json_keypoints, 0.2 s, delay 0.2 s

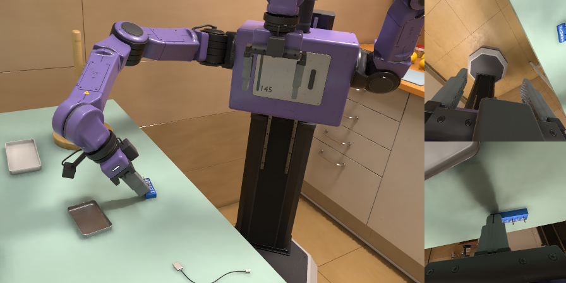R 558 -268 27, -34 46 -82, -81 -59 0, 0. L 423 -33 253, 0 0 -100, 0 -100 0, 94. Camera 1234 15 525, -87 -17 -46, -24 97 8
{"right": {"points": [599.3, -323.6, 125.3, 566.6, -261.9, 27.2, 550.1, -274.0, 27.2]}, "left": {"points": [423.2, -32.7, 373.1, 423.2, -89.6, 253.1, 423.1, 24.4, 253.1]}}

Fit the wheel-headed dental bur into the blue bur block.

{"right": {"points": [599.3, -323.7, 118.4, 566.6, -262.2, 20.2, 550.5, -274.1, 20.1]}, "left": {"points": [422.9, -32.5, 373.2, 423.0, -89.5, 253.2, 422.9, 24.5, 253.2]}}
